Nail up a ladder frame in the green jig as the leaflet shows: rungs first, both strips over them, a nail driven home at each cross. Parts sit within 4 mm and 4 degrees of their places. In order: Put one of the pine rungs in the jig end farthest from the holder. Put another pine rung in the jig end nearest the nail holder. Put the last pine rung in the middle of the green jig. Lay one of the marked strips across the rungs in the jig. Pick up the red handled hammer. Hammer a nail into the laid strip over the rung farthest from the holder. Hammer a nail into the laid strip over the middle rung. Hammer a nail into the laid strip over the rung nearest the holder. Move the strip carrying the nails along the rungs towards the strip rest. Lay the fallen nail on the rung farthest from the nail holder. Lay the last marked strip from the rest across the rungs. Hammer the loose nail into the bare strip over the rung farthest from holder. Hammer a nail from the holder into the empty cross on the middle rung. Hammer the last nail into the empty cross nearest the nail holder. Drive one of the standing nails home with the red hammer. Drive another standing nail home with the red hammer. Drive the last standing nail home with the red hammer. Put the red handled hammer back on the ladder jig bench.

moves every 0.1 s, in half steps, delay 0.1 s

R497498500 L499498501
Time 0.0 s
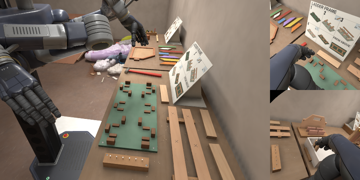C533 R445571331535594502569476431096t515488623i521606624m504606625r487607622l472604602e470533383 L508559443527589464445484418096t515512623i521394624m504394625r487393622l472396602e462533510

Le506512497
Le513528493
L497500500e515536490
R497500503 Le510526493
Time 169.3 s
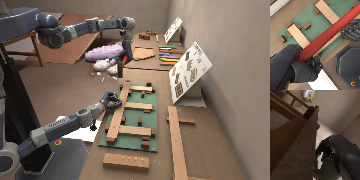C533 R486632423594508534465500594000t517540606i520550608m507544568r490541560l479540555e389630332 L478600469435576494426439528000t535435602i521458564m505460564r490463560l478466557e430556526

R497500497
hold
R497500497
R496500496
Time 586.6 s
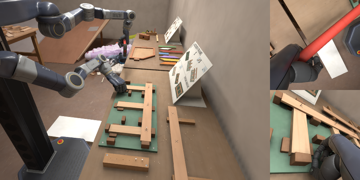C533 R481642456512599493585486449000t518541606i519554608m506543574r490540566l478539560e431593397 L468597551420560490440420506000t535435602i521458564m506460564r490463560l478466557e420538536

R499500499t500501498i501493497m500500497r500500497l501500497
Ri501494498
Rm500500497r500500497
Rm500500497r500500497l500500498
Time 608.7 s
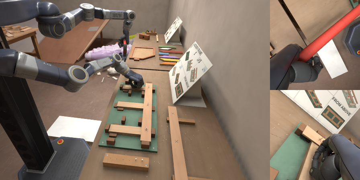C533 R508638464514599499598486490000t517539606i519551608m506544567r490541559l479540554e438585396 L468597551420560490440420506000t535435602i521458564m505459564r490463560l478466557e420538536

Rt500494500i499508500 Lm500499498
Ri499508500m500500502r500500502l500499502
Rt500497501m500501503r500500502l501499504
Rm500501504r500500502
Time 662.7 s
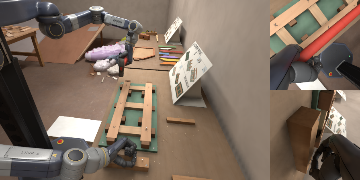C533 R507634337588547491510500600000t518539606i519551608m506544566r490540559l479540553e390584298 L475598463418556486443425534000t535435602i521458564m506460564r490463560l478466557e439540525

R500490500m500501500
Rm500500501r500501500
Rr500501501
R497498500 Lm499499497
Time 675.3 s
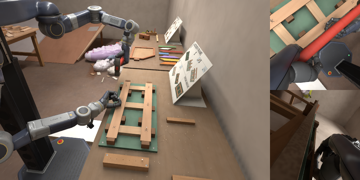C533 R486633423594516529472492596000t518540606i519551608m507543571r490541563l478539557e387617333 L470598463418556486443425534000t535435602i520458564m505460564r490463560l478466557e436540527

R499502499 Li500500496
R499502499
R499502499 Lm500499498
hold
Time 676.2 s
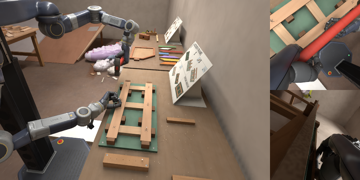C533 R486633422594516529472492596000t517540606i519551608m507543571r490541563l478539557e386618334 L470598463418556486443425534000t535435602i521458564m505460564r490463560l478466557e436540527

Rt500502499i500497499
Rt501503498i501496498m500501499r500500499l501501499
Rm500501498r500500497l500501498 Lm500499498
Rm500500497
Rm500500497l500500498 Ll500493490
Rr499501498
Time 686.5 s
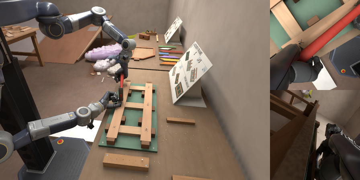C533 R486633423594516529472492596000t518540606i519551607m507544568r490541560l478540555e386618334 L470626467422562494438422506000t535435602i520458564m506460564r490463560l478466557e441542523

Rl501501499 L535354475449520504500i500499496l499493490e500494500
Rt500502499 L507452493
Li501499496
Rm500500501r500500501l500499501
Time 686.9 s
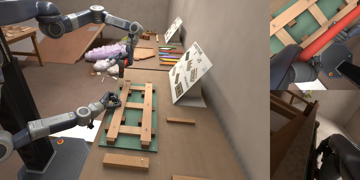C533 R486633423594516529472492596000t518540606i520551608m507544567r490541560l479541554e386618334 L476600463418556487444425536000t535435602i520458564m506460564r490463560l478466557e440539523

L499496499
Rt501502499 Li500499496
Rt501503499 L482564507518492495500
Rm500500499r500500499l500501499 L451684528558474486500e503516500
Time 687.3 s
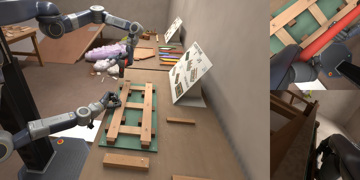C533 R486633423594516529472492596000t518540606i520551608m507544568r490541560l478540555e386618334 L476601463418556487443425534000t535435602i521458564m506460564r490463560l478466557e440539523

L450670527555476486500m500498499r500493493e507512496
L504462493486504500500l500493491e490494507
L550308468434526509500e489488509
L539342474445522506500e494492503
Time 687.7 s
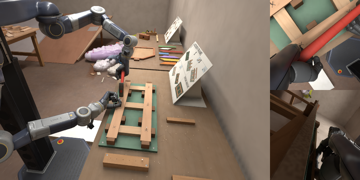C533 R486633423594516529472492596000t518540606i520551608m507544567r490541560l478541554e386618334 L473613465420559490440422520000t535435602i521458564m506460564r491463560l478466557e440541523

L508444491i499499496
L499490499
L500494500496500499500r499493492
hold
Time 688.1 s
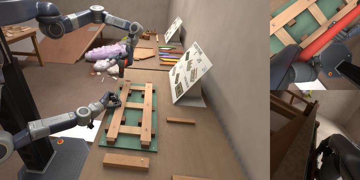C533 R486633423594516529472492596000t518540606i520551608m507544567r490541560l478541554e386618334 L476599463417555487444425536000t535435602i520458564m506459564r491463560l478466557e440539523

Lm499499498
hold
L489534503508494497500i500500496
L461648521546478489500e500514503
L444706532565472484500m500499498e514520491
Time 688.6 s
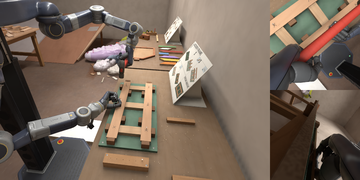C533 R486633423594516529472492596000t518540607i520551608m507544567r490541560l478541554e386618334 L475602463418556487443424532000t535435602i520458564m505460564r490463560l478466557e440539524

L485536507508496497500i500499496e499504501
L543330472441522507500m501499498l500493490e483484512
L545320471439524506500
Rr500501499 L515418487469512501500
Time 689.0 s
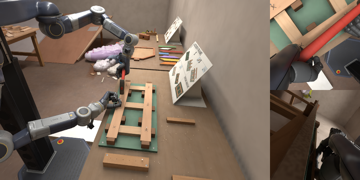C533 R486633423594516529472492596000t518540606i520551608m507544567r490541560l478541554e386618334 L474610465419558489441422524000t535435602i520458564m505460564r490463560l478466557e440539524

Ri500497498
Lr499493492
hold
hold
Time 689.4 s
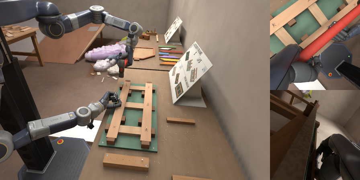C533 R486633423594516529472492596000t518540607i519551608m507544567r490542559l478541554e386618334 L476600463418555486444425536000t535435602i520458563m506460564r490463560l478466557e440539524

L500496500499500499500
L499498501501502499500
Rt501502499i500498499
Rm500500501r500499501 Ll499493490
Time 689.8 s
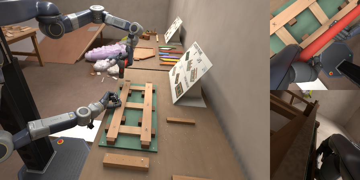C533 R486633423594516529472492596000t518540607i519551608m507544567r490542559l478541554e386618334 L476600463418555488444424534000t535435602i520458563m506460564r490463560l478466557e440539523

Rl501499501
hold
Li501498497m500499497
hold
L493516502503496497500
L468618516537482491500e494506506
L443716531568470484500m499499498e515522490
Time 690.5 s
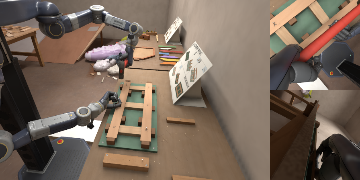C533 R486633423594516529472492596000t518540607i519551608m507544567r490541560l479540555e386618334 L475602464418556488444424532000t535435602i521458564m506460564r490463560l478466557e440539523

L469598515528486491500i500498497e506512497
L529378481458516504500e481486515
L549306472437526509500r499493493e486482509
L526380481458518504500i499499496
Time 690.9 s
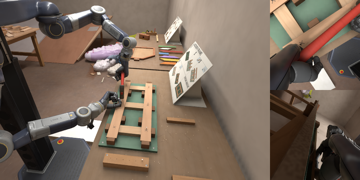C533 R486633423594516529472492596000t518540607i519551608m507544567r490541560l479540555e386618334 L472615466420559491440422516000t535435602i521457564m505460564r490463560l478466557e440539523

L506466494m501499498
L499494499
L499496499l500493491
Rt501503498 L492524503504496496500i500499497
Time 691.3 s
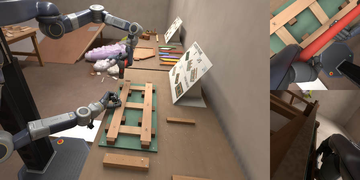C533 R486633423594516529472492596000t518540607i519551608m507544567r490541560l479540555e386618334 L476601463418555487444425534000t535435602i520458564m505460564r490463560l478466557e440538523

Ri501497498 L466628518539482491500e500514503
L443714531568470484500m500498498e519518485
Rl500501499 L476580510524490492500i500499496e507508496
Rm500500499 L533362477452518504500e479486516
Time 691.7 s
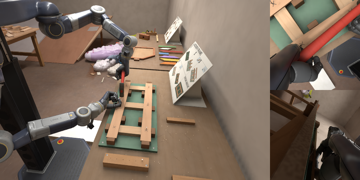C533 R486633423594516529472492596000t518540606i520551608m507544567r490541560l479540555e386618334 L469627468422563495437422504000t535435602i520458564m506460564r490463560l478466557e442541522

Rr499501499 L532374484459516502500m500499498l500493490e482484513
L478572512522492491500e507510496
L454658522551480490500i501499497e521518484
R499500499 L498488496494502500500e499502501
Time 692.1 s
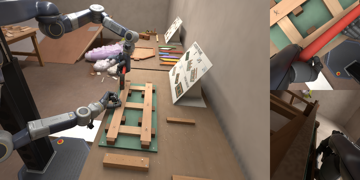C533 R486633422594516529472492596000t518540606i520551608m507544567r490542559l479541554e386618334 L471620467422562492437423512000t535435602i520458563m506459564r490463560l478466557e440539523

L549314472438524510500e481484515
L543330475444522507500
L512428490473510502500i500499497
hold
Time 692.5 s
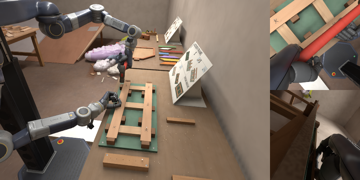C533 R486633422594516529472492596000t518540606i520551607m507544567r490542559l479541554e386618334 L476603464419557487442425532000t535435602i521458563m506459564r490463560l478466557e440538524

Lm500500498
hold
Rt501503499i500498499 Li499499497
R496500499t500501500i500499500
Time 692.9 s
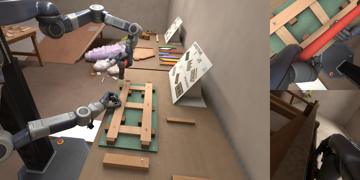C533 R486633422594516529472492596000t518540606i520551607m507544567r490542559l479541554e386618334 L476601463418556487443425534000t535435602i521458564m506460564r490463560l478466557e440538524

R491498497t500499500i500501500 Ll499493491
R486492495t500497500i500502500
R479484493500500500500t500496500i500504499 Lm500499497
R476470485496504504500t500495500i499506500m500500501r500500501l500500501 Lr500493492
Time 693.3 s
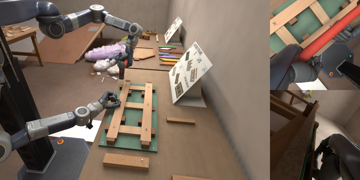C533 R484633422594516529472492596000t518538606i520552608m507544567r490542559l479541554e385617333 L476601463418556487443425534000t535435602i520458564m505460564r490463560l478466557e440538524

R477458481492508509500t500498500i499505500m500500504r500500502
R483454483490508513500i499503500m500500506l500500502
R490454485492510514500r500500502e633380422
R494458486490510513500r500500502l500500502e601398461 Li500499496
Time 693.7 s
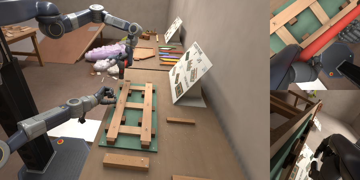C533 R480624418594525523477496597000t518535607i519558608m507543571r490542561l478541555e401602314 L476601463418556487443425534000t535435602i520458564m506460564r490463560l478466557e440538524

R493466487490510510500m499500502r500500502e572420480
R493472490493508507500r500500502l500500502e551440490 Ll500493490
R494486494496504504500r500500502e525470497
R497496497499500501500e506494500 Li501499497
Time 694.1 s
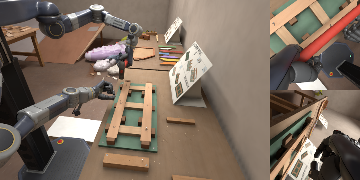C533 R479618416593534515484500599001t518535607i518559608m506543574r490542564l478541557e418583308 L476601463418556487443425534000t535435602i520458564m506460564r490463560l478466557e440538524

Rr500499501l501499501
Rr500499501
R499498499
Rr500499501l500499501
Li500499496
R500498497 Li499499496m500499498
hold
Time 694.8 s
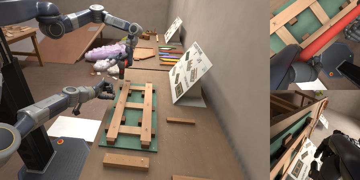C533 R479618416593534515483500599001t518535607i518559608m506543574r490540566l478539559e419583308 L476601463418556487443425534000t535435602i521458564m506460564r490463560l478466557e440538524

Rl501500500 Lr499493492
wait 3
B500499500
B500498500
B500497500
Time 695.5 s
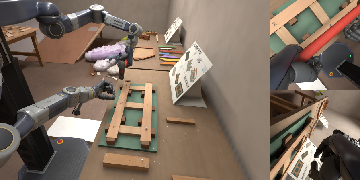C533 R479618415593534515483500599001t518535607i518559608m506543574r490540566l479539560e419582308 L476601463418556487443425534000t535435602i520458564m506460564r490463560l478466557e440538524

Lm499499498 B500496500
Li500499497 B500496500
B500495500
B500494500
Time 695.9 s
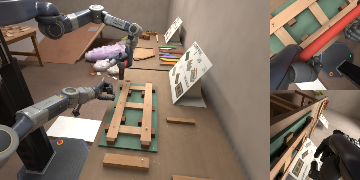C533 R479618414593534515483500599001t518535607i518559608m506543574r490540566l479539560e419582306 L476601462418556487443425534000t535435602i520458564m505460564r490463560l478466557e439538522

B500493500
Lm501499498l500493491 B500493500
B500492500
B500492500
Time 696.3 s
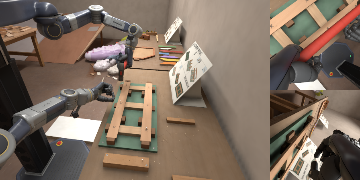C533 R479618411593534515483500599001t518535607i518559608m506543574r490540566l479539560e418582303 L475601459418556487443425534000t535435602i520458564m505460564r490463560l478466557e439538519

B500491500
B500491500
B500490500
B499490500
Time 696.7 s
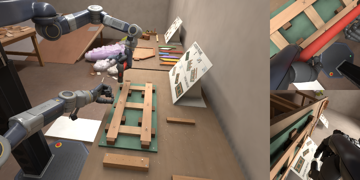C533 R479618407593534515483500599001t518535607i518559608m506543574r490540566l479539560e418582299 L475601455418556487443425534000t535435602i520458564m506460564r490463560l478466557e439538515

B499490500
Lr499493493 B500490500
Lm500500498 B500489500
B500489500
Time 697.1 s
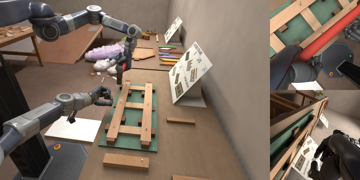C533 R478618402593534515483500599001t518535607i518559608m506543574r490540566l479539560e417582295 L474601451418556487443425534000t535435602i520458564m506460564r490463560l478466557e438538511

Li501499496 B500490500
B500490500
B500489500
B500490500
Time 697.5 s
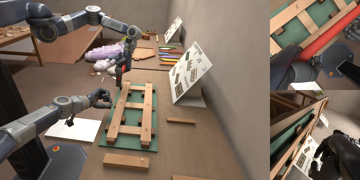C533 R478618398593534515483500599001t518535607i518559608m506543574r490540566l479539560e417582290 L474601446418556487443425534000t535435602i521458564m506460564r490463560l478466557e438538506

Li500499496m499499498l499493491 B500490500
R497500500 B500490499
Li499499496r500493492 B500491500
B500492500
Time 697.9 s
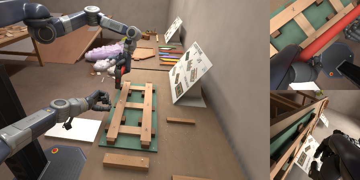C533 R477618393593534515484500599001t518535607i518559608m506543574r490540566l479539560e416582286 L473601441418556487443425534000t535435602i521458564m505460564r490463560l478466557e437538501

B500492500
Lm500498498 B500492500
Lm501498498r499493492 B500493500
B500494500
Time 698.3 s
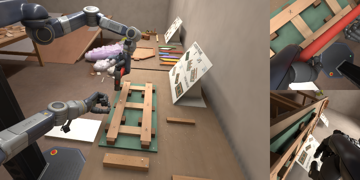C533 R477618390593534515484500599001t518535607i518559608m506543574r490540566l479539560e416583282 L473601438418556487443425534000t535435602i520458564m505460564r490463560l478466557e437538498

Ll500493490 B500494500
B500495500
B500496500
B500496500
